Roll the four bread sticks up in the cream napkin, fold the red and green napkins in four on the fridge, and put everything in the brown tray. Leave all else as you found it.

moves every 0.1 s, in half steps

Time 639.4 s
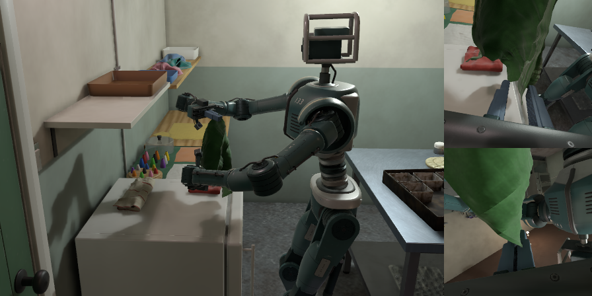C519 R498604649567512427574500567002e523614728 L494655626534540585593500463027e530615531

hold
L500498500500500500494
L500498500
L500498500500500500495
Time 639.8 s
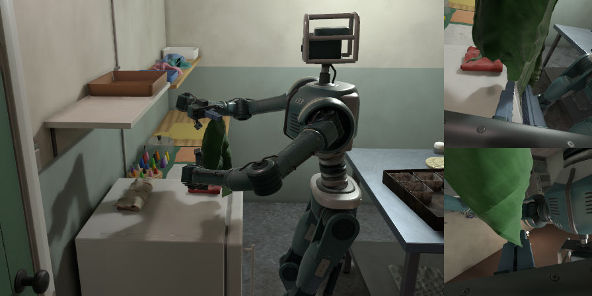C519 R498604649567512427574500567002e523614728 L494654626534540585593500463013e530615531

L501498503
L501498503500500500495
L500498500
L500498500
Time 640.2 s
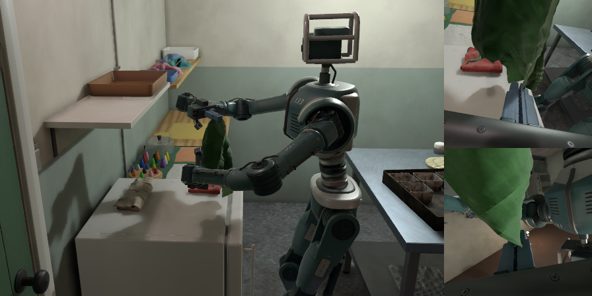C519 R498604649567512427574500567002e523614728 L494654626534540585593500463002e530615531

L500498500
hold
hold
hold
R496502500502506501500 L495494488495500501500e498484496
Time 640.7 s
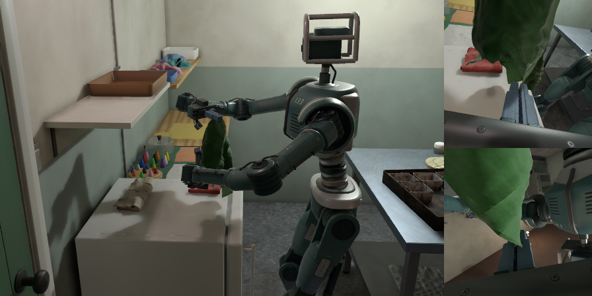C519 R498604649567512426574500567002e523614728 L494654626534540585593500463002e530615531

R490506497502512501500 L491488476491498504500e503474488
R484510495502518501500 L485482466485496505500e505468484
R481512493503522502500 L480480458483496506500
R479510492503526502500e513496529 L478476455483494506500
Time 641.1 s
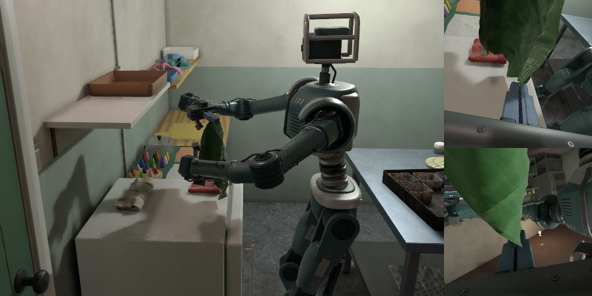C519 R494606648555514418583499556002e525615731 L490650618530551581594500466002e531609528

R477512491503526502500e514498527 L477474456483494506500
R477512491502526504500 L476472458482494508500
R475512492503526502500 L475472460480494507500
R475512492503524502500 L474470462478494506500
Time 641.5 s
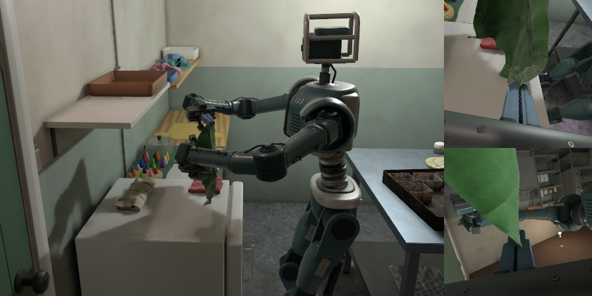C519 R489608646539517409592499539002e528615736 L485644609523563574595500470002e533602525

R476512490506524501500 L471468462478494506500
R474512489506524501500 L468466463478492506500
R474512489504524500500 L470466464478492506500
R471514490503524502500 L468466467478492506500
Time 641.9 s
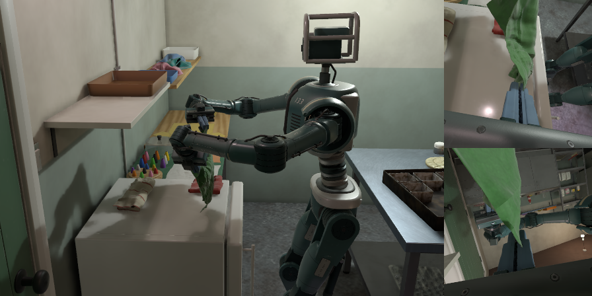C519 R484611644522521405597499522002e530615739 L478636601516576563597500476002e532596524

R473512491505524503500e503502506 L467468469478492506500e490466508
R472512493506524501500e506494510 L468472472478492506500e489466515
R471512494504524500500e505490512 L469474475476494505500
R471514494504522500500 L469474477476494505500
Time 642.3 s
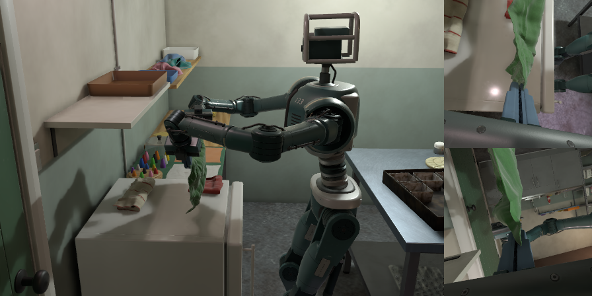C519 R477614642505525403600500505002e531614741 L471630595510586550598499481002e530589527

R471514494507522500500 L468476479476492505500
R470514496507524500500 L467478481476492505500
R469514498506522501500 L468480484476492505500
R475512499504518500500 L472484488482494503500
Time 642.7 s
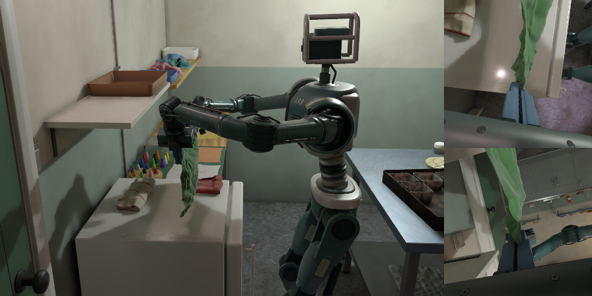C519 R471617642490530405599500489002e532612743 L464625591505594535599500487002e526584532

R482508499503512499500 L482490492487496502500
L491496495
R498500499500502500500 L498498499497498501500
R500500500
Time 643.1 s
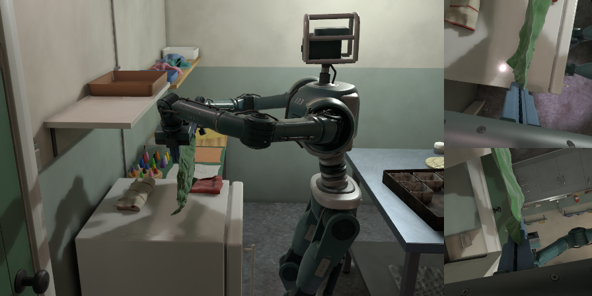C519 R469618642486531406599500485002e532612743 L463624590503595531599500488002e524582534

hold
hold
hold
hold
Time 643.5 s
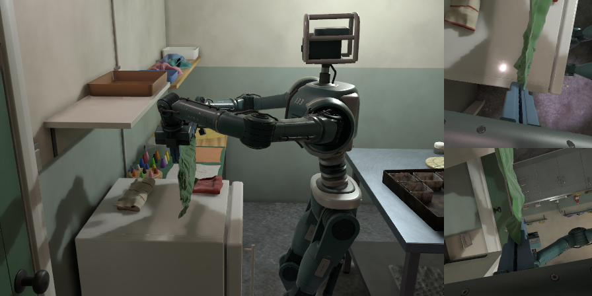C519 R469618642486531406599500485002e532612743 L463624590503595531599500488002e524582534

hold
hold
hold
hold
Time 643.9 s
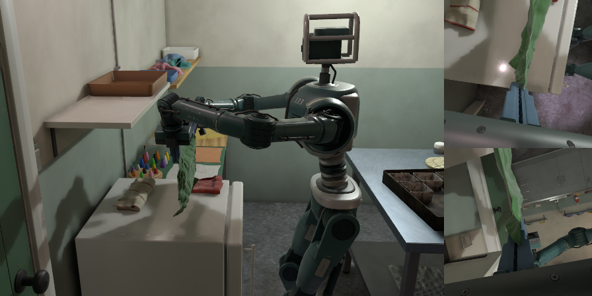C519 R469618642486531406599500485002e532612743 L463624590503595531599500488002e524582534

hold
hold
hold
hold
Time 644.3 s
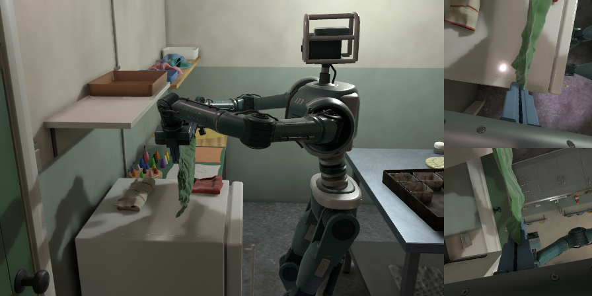C519 R469618642486530406599500485002e532612743 L463624590503595531599500488002e524582534

hold
hold
hold
hold
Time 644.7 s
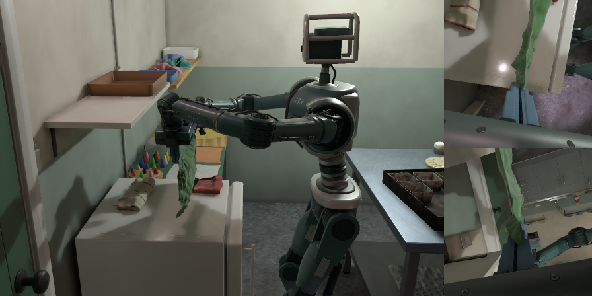C519 R469618642486530406599500485002e532612743 L463624590503595531599500488002e524582534

hold
R496502500 L496502500497500501500
R488506500497498501500 L492504498493500500500
R484510500493498500500 L487504495488498500500
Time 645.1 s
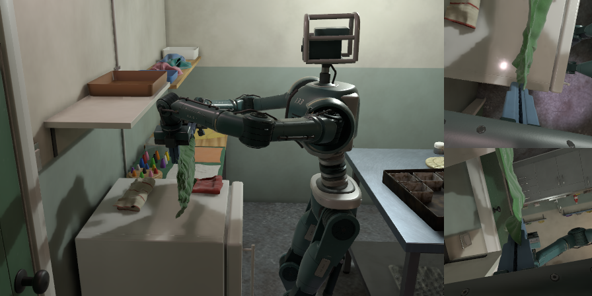C519 R468618642487529405599500486002e531613742 L462625590503596528599500488002e524582535

R478512501490498501500 L485504494486498501500
R478512501490496501500 L485504494485498503500
R478512501490496501500 L483504493485496503500
R478512501490496501500 L483504493485496503500e488484521
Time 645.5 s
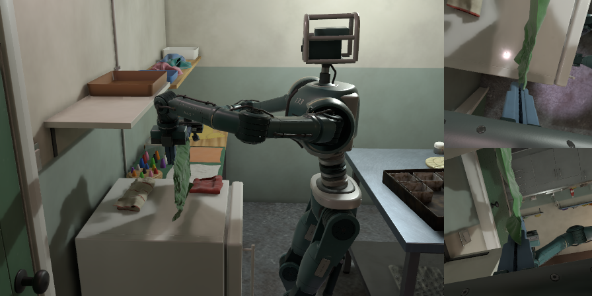C519 R463621642490522403599500489002e530618738 L458626589502599517600500491002e521580539

R478512501492496502500 L485504494486498501500
R483510502493496500500 L487504495487498502500
R488508500496498500500 L492504498
L497502498497500501500
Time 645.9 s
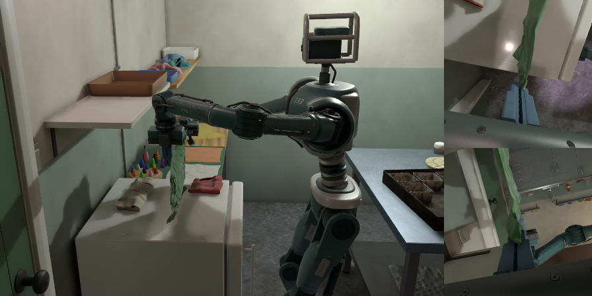C519 R460623642492518402600500492002e529621733 L456627588501600510600500492002e519578542

hold
L500500500
hold
hold
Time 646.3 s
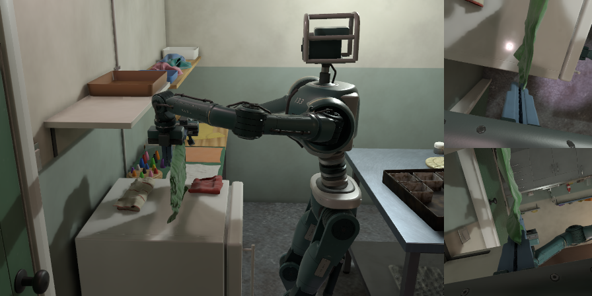C519 R460623642492518402600500492002e529621733 L456627588501600509600500491002e519578542

hold
hold
hold
hold
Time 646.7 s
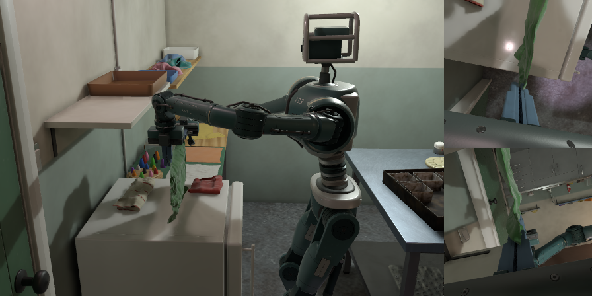C519 R460623642492518402600500492002e529621733 L456627588501600509600500491002e519578542

hold
hold
hold
hold
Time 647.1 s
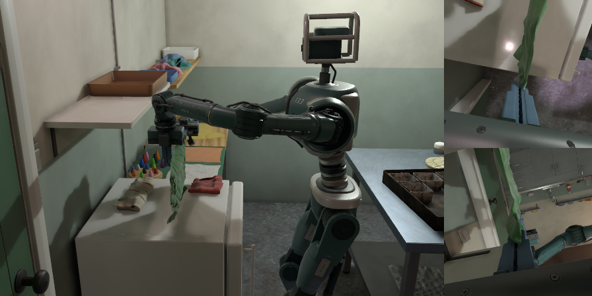C519 R460623642492518402600500492002e529621733 L456627588501600509600500491002e519578542

hold
hold
hold
hold
hold
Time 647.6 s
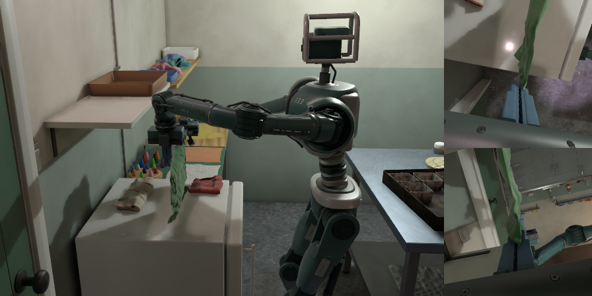C519 R460623642492518402600500492002e529621733 L456627588501600509600500491002e519578542

R500502504496500500500 L500502496496500500500
R499504509491500499500 L500506493490500501500
R499504509490500501500 L498506492487500502500
R499502509492500502500 L498506492487500502500
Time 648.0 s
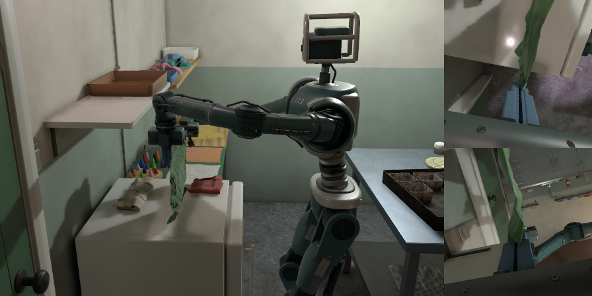C519 R460624643492513401600499492002e530623733 L456628587500600504600500491002e519578543

R500502504495500501500
hold
L499500497498498499500
hold
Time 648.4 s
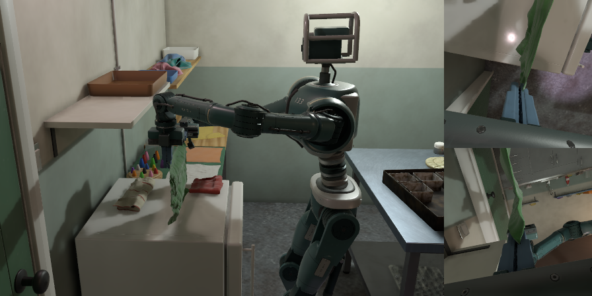C519 R460624644492510401600500492002e530625733 L456628586500600501600500492002e518577544

hold
hold
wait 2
R496504495 L498506492
R494510487 L495510485
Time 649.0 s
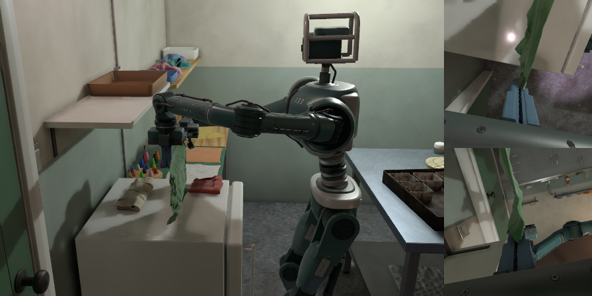C519 R460624643492510401600500492002e530625732 L455628586500600500600500492002e518578544

R492516479 L491516481
R492520479 L491520481
R496522484 L496524486
R502526492 L502526492
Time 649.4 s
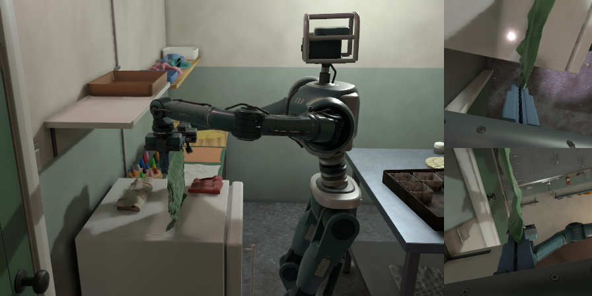C519 R458628639492510401600500492002e529626728 L454632582500600500600500492002e518580543

R509528496503500499500 L510528494
R514530496 L515530495
R516530496 L516530496
R520530498 L518530497
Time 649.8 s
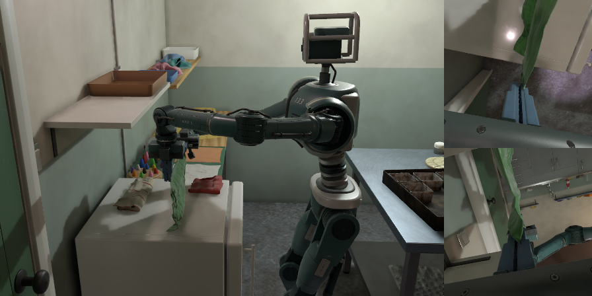C519 R461635638492512401600500492002e531630728 L457639581500600500600500492002e520583540

R521526500503502499500 L520528498e508504486
R521526500 L522526499
R521524500503500499500 L522522499
R523524500 L524524498
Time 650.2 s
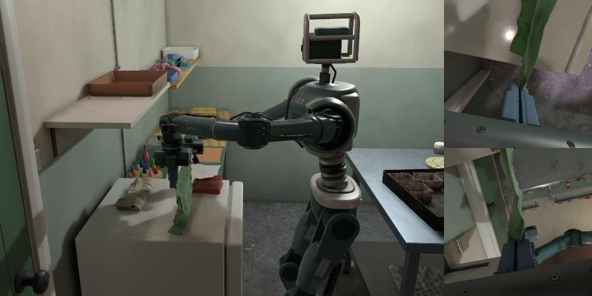C519 R466641638492513401600499492002e534632731 L461644581500600500600500492002e522584536

R524522503502500501500 L523522500
R524522503 L525522501
R525522501503500499500 L525522501
R525524501 L526524499
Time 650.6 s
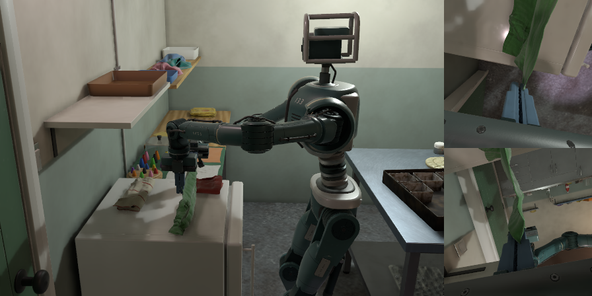C519 R471645638492515401600500492002e537635734 L466649581500600500600500492002e524586533

R526524504503500499500 L525522501
R524522503504500500500 L523522500
R524522503 L524522498
R524522503503500499500 L524524498
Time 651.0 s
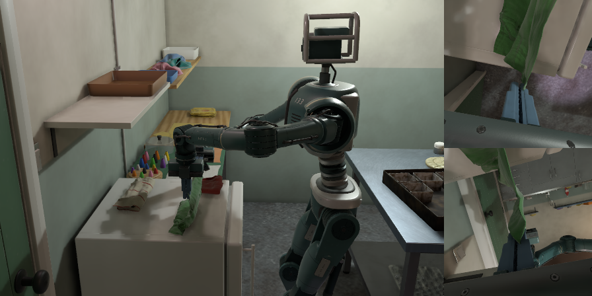C519 R476650638492517402600500492002e541637736 L472654581500600500600500492002e527588530

R525522501503500499500 L526522499
R524522503504500500500 L525522501
R524522503 L523522500e507502492
R524522503503500499500 L523522500e511500490
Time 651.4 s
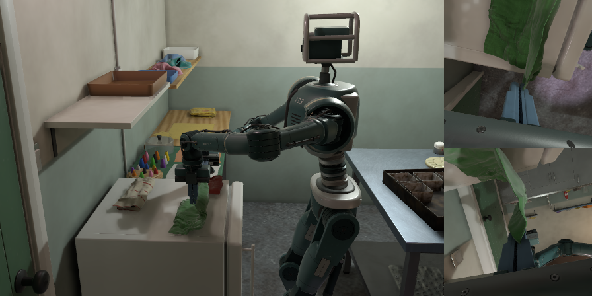C519 R482655638492519402600500492002e544638738 L477659581500600500600500492002e529589528

R520518502e509500512 L521516500
R512512503503500499500e504496509 L514510499
R506502501 L505504499
hold
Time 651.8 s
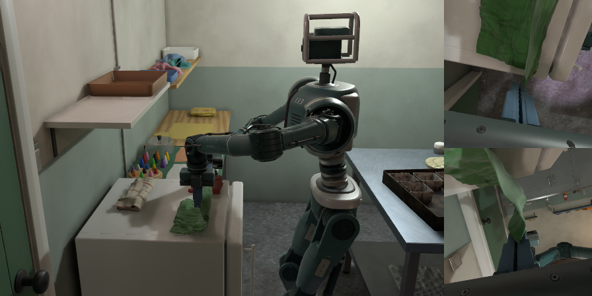C519 R485658638492521402600500492002e545638740 L480662581500600501600500492002e530589527

R499500502
hold
hold
R494502503501500498500 L493502500498500499500
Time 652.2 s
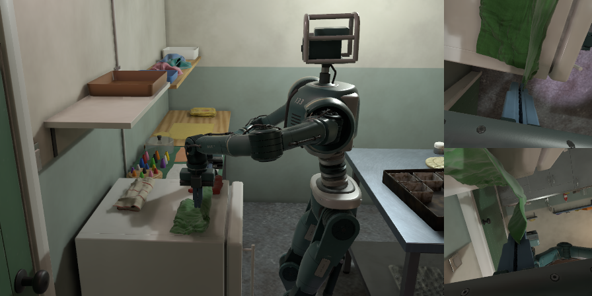C519 R485658638492521402600499492002e545638740 L480662581500600500600500492002e530589527

R485508505503500495500 L486506504499500497500
R477512507505500491500 L478512506499500495500
R474514508506500490500 L475514506499500495500
R473518510506500490500 L474516505499500495500
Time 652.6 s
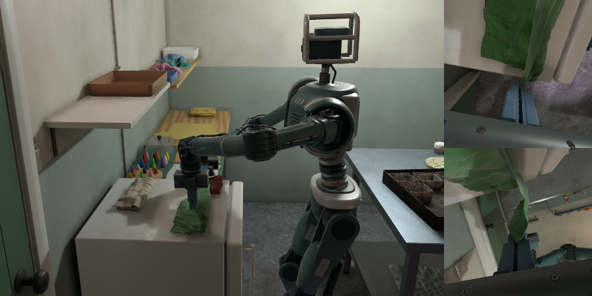C519 R480661640494524403599493492002e542637738 L476664583504600500600496492002e526590531

R475518511506500490500 L475516506499500495500
R476520509509500489500 L475518506500500493500
R476520509509500489500 L476520505498500492500
R476520509509500489500 L476522505498500492500
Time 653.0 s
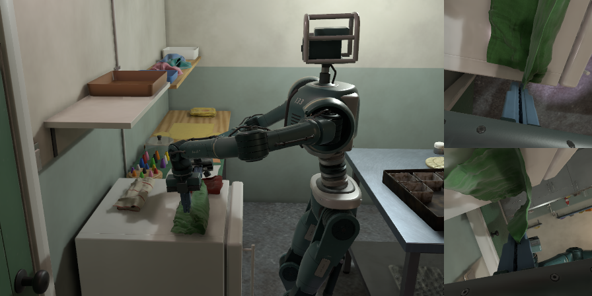C519 R475665641497530405599486492002e538636735 L470668584510600500599490492002e521593537

R478522510508498486500 L478524506500500493500
R479524508509498484500 L479524504500500493500
R479524508510498487500 L479524504498500492500
R479522508510498487500 L481524505498500492500
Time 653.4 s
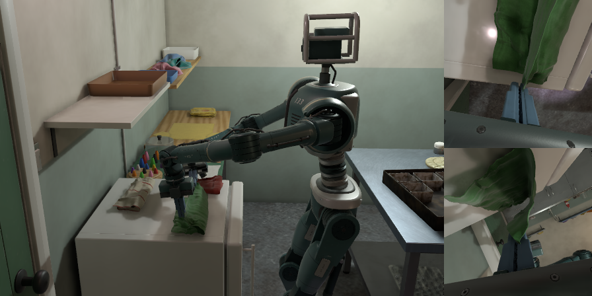C519 R470669643501535406597477493002e534634730 L466673586516599500598484492002e517596543

R482524508511498485500 L481526505500500493500
R483526509511498485500 L482526503500500493500
R484526507511496485500 L484528504501500491500
R484526507511496485500 L485528505502500492500
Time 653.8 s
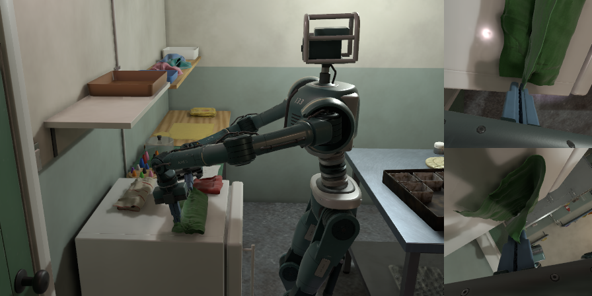C519 R467675644508541409594467493002e529632723 L462679587522598501597478491002e513601551

R486524508513496486500 L486528504502498492500
R487524506513496486500 L488528505501498494500
R490524506510496487500 L489530503501500494500
R493520505508498491500 L492524502501500494500
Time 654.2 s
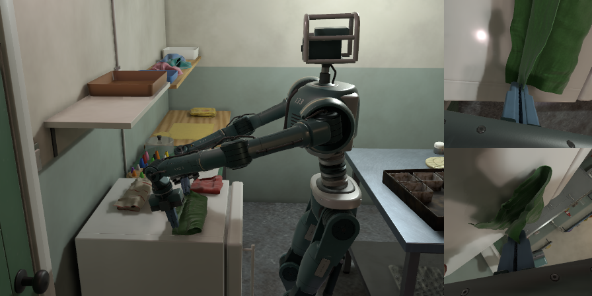C519 R464680645514546412591459493002e525630713 L460685589527596503596474492002e511607558

R495512504506498494500 L495516501
R498506503 L498508499
hold
hold
hold
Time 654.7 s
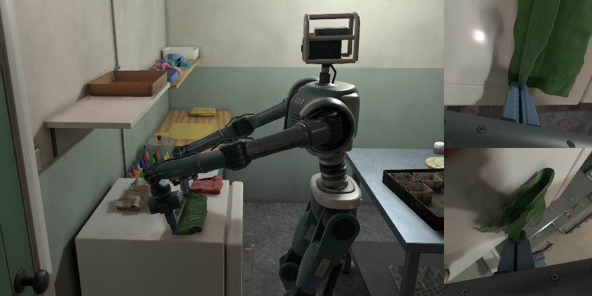C519 R464681645516548413590457493002e524629710 L459686589528596503596473492002e510609561

R502496501 L501494498
R502490501499502502500 L504486498499500502500
R504488500500502504500 L507480495499500506500
R507488500499500506500 L510480494499500506500e509472466
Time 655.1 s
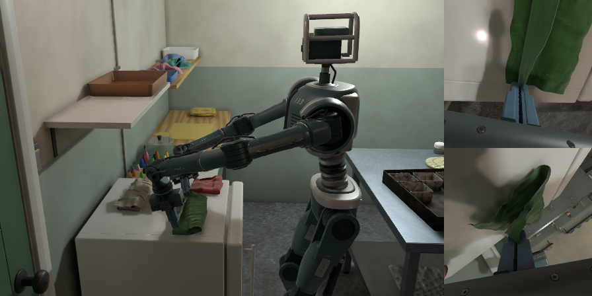C519 R464679645514548413591459492002e524629713 L461684589525597503597475492002e511607558

R509488501497502505500 L510484494499500506500
R509490501 L513488494499500506500
R508496502498502503500 L516496493
R508498502 L518500492499500502500
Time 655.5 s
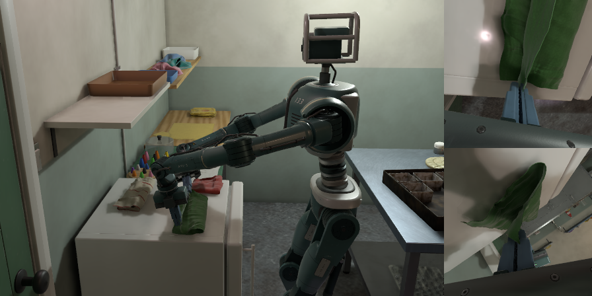C519 R466678645512546412592462492002e526630718 L463682588522598503597479492002e513603552

R508502502 L516506493
R505504503501500498500 L510510494499500497500
R501510505503498495500 L505516496500500493500
R496514507504498493500 L501518498499500490500
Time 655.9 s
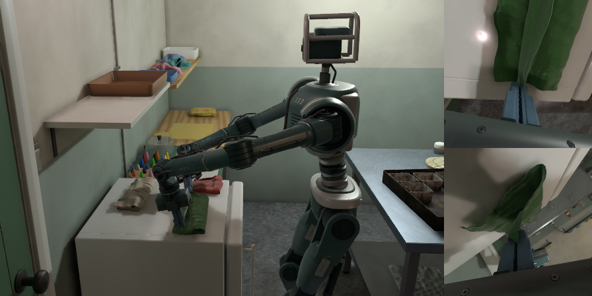C519 R467679645514547413591460493002e527630718 L465684588525597503597476491002e514604551

R494514506504498493500 L498516496500500493500
R494510506503500495500 L497512498499500495500
L498508496
hold
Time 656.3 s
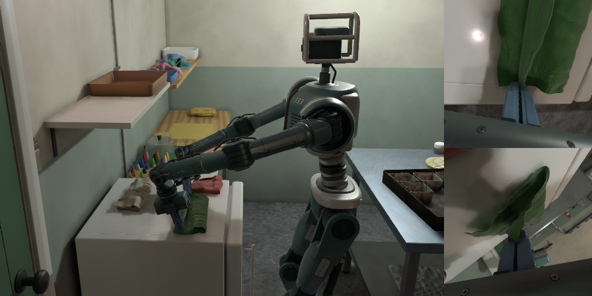C519 R466681645515547413590458493002e525630714 L465686588528596503596473492002e512607555

R500500504
hold
R500500504503500499510 L500500496500500500510
R500500504503500499507 L500500496500500500507
R499500502500500500500 L499500497
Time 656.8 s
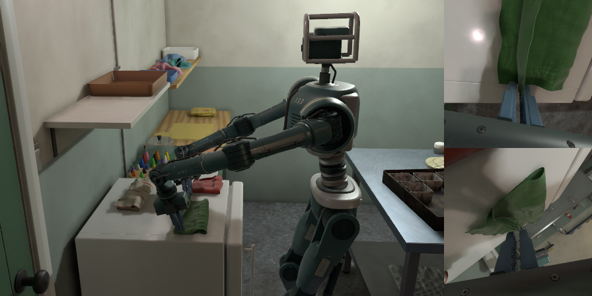C519 R466681646515548414590457492007e525630714 L465687587528596504596473492007e513607554

hold
R498500499500500500513 L499498502498500499513
L497498501
R496498500500500500525 L495500501500500500521
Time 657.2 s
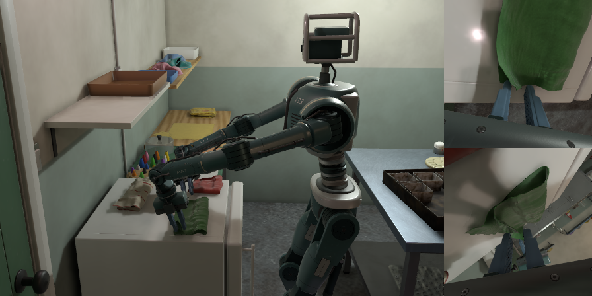C519 R466681646515548414590457492022e525630714 L464686587528596503596472492025e512607555

R493500500 L495500501
R493500500500500500513 L492500502500500500510
R493500500 L493498500
R495500501 L495498501
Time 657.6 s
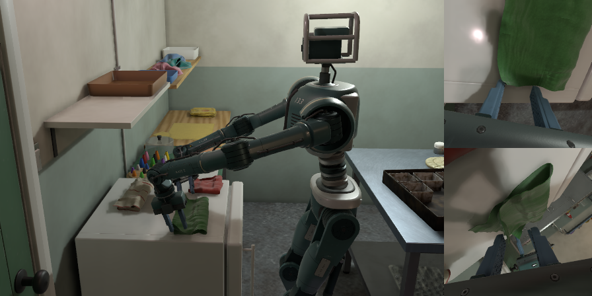C519 R464681646515548414590457492040e524629712 L463686588528596503596472492039e512607557

hold
hold
hold
R489500503500498504500 L489500498501500503500
R478500506502498508500 L480500495502500508500
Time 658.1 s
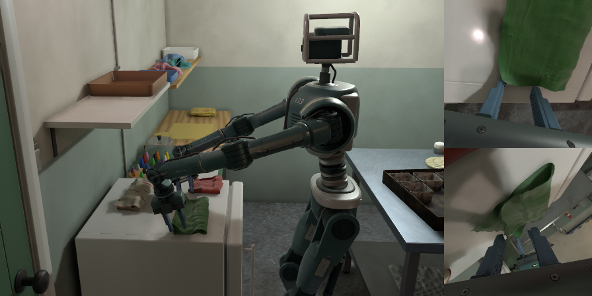C519 R463681646515548414591458493040e523628710 L462686588527596503596473492039e511607557

R471496511505498512500 L471496494503500511500
R471494518505498515500 L469492493504500514500
R477488524506500517500 L474486496503500515500
R484478528506500517500 L482478494501498514503
